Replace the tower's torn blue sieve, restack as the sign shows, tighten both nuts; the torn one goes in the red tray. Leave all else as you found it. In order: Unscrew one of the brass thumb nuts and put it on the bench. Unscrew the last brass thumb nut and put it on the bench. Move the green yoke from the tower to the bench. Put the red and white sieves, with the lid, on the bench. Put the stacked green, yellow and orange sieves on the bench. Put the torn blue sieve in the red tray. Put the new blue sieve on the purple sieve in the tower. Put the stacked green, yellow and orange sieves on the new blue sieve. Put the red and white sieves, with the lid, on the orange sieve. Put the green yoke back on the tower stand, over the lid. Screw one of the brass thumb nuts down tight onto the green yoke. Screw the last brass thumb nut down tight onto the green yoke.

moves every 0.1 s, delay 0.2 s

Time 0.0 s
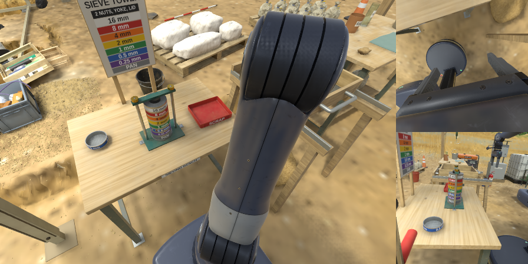C549 R551628375500600501584500554110e525530305

hold
B504502500
B516506500
B531512500
B542516501
B548518501
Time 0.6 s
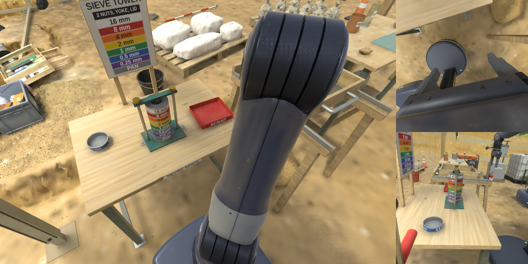C549 R550628375500600501584500554110e524530305

B548518500
B543517500
B533513500
B518507500
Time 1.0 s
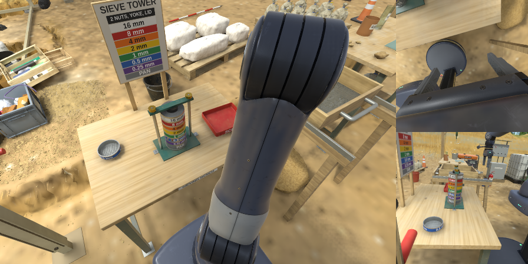C549 R551628375500600500584500554110e525530305

hold
hold
hold
hold
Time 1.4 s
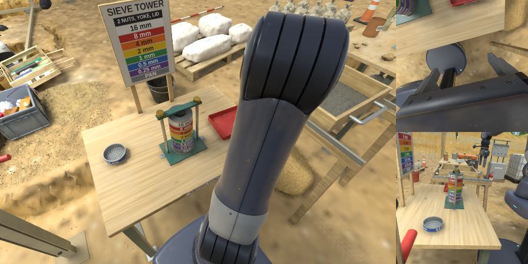C549 R551628375500600501584500554110e525530305

hold
hold
hold
R485498502500510500460
R469496504500520500460
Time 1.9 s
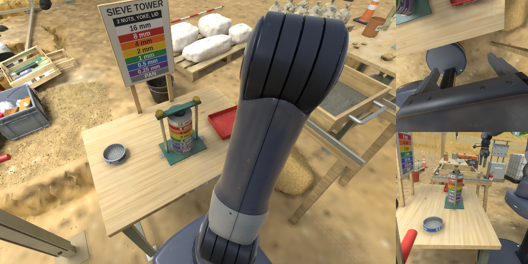C549 R551628375500600501584500554110e525530305

R459495505500526500460
R455494506500530500460
R453494506500531500463
R452494506500532500500
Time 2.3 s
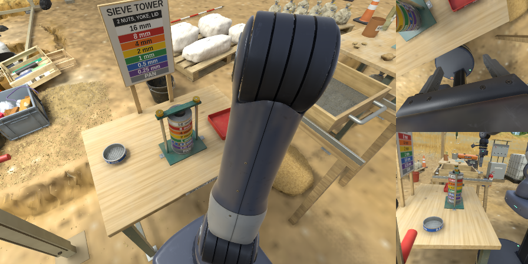C549 R537627377500600500597500525082e520529303

R453495506500532500500
R453495506500532500500
R453494507501532501500
R453494506501531501500
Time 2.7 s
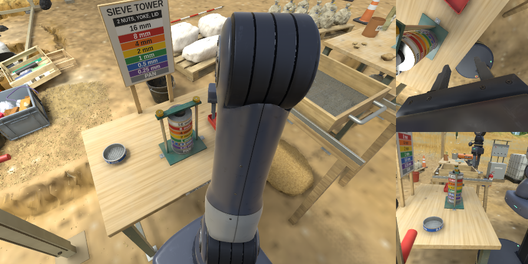C549 R515624380501600500597499477050e515529304

R453494506500532501500
R454494506500532500500
R452494507500532500500
R453495507500531501500
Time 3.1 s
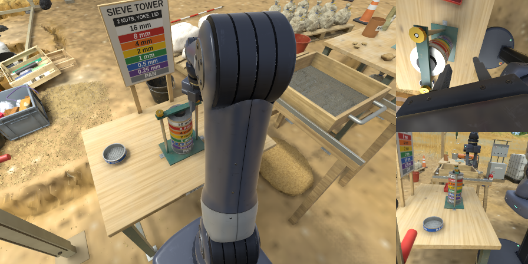C549 R494622382501600500576500434050e509530307

R454495507501531501500
R455494506501531500500
R462495505500526500500
R472496504500520501500
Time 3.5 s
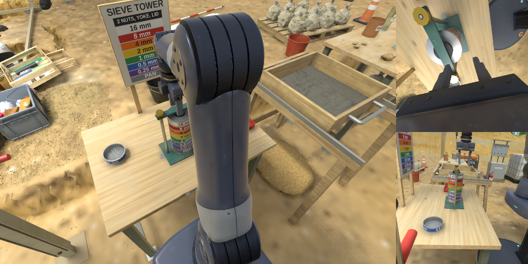C549 R473619385501600500537500407050e502533312

R485498502500511501500
R496499500
hold
hold
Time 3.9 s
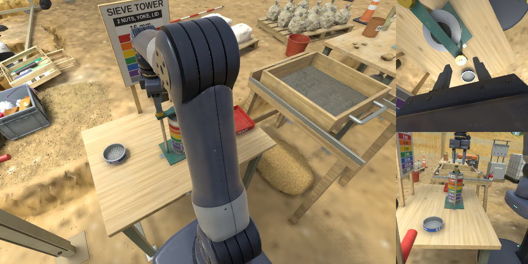C549 R463618386501600500513500401050e499535314

hold
hold
R502499499
hold
hold
